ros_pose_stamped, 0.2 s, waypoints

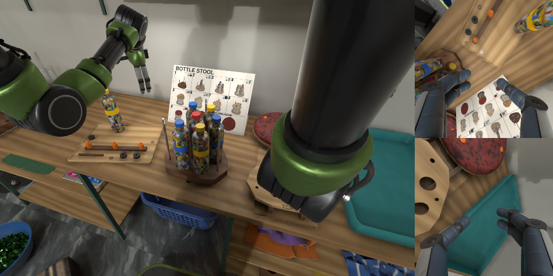R 530 -482 217, 52 -30 -80, 69 -40 60, 45, tips 0 -32 146, 12 30 147, -12 30 147. L 589 236 282, 0 -1 -100, 75 66 -1, 45, tips 0 32 145, 12 -31 147, -12 -31 146. Base. Camera -35 -180 604, 74 18 -64, 24 -97 0
right_pose: {position: {x: 0.5302, y: -0.4823, z: 0.2171}, orientation: {x: 0.820, y: 0.476, z: 0.160, w: 0.275}}
right_gripper: {position: 0.0454}
right_thumb: {thumb_x: 0.0000, thumb_y: -0.0320, thumb_z: 0.1456}
right_index: {index_x: 0.0115, index_y: 0.0305, index_z: 0.1465}
right_middle: {middle_x: -0.0115, middle_y: 0.0305, middle_z: 0.1465}
left_pose: {position: {x: 0.5889, y: 0.2359, z: 0.2819}, orientation: {x: 0.412, y: 0.911, z: -0.007, w: 0.001}}
left_gripper: {position: 0.0452}
left_thumb: {thumb_x: 0.0000, thumb_y: 0.0315, thumb_z: 0.1453}
left_index: {index_x: 0.0115, index_y: -0.0309, index_z: 0.1469}
left_middle: {middle_x: -0.0115, middle_y: -0.0306, middle_z: 0.1465}
base: {forward: 0.0000, left: 0.0000, turn_left: 0.000}

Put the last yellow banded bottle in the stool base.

right_pose: {position: {x: 0.5303, y: -0.4824, z: 0.2170}, orientation: {x: 0.820, y: 0.476, z: 0.160, w: 0.275}}
right_gripper: {position: 0.0457}
right_thumb: {thumb_x: 0.0000, thumb_y: -0.0317, thumb_z: 0.1456}
right_index: {index_x: 0.0115, index_y: 0.0309, index_z: 0.1466}
right_middle: {middle_x: -0.0115, middle_y: 0.0309, middle_z: 0.1466}
left_pose: {position: {x: 0.5942, y: 0.3045, z: 0.2823}, orientation: {x: 0.352, y: 0.936, z: -0.001, w: 0.000}}
left_thumb: {thumb_x: 0.0000, thumb_y: 0.0312, thumb_z: 0.1451}
left_index: {index_x: 0.0115, index_y: -0.0308, index_z: 0.1470}
left_middle: {middle_x: -0.0115, middle_y: -0.0307, middle_z: 0.1464}
